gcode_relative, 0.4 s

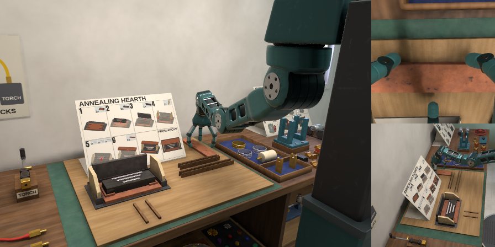R 683 -175 844, -1 0 -100, -86 50 1, 101, tips 0 -59 152, 51 29 152, -51 29 152. Base. Camera -322 524 1320, 82 -49 -30, -51 -86 3

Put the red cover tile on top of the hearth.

G91 G1 X0.0 Y0.5 Z-13.7 A0.0 B0.0 C0.0 S96.9
M100 (thumb) 0.0 1.8 0.0
M100 (index) -3.1 -2.6 0.0
M100 (middle) 3.1 -2.6 0.0
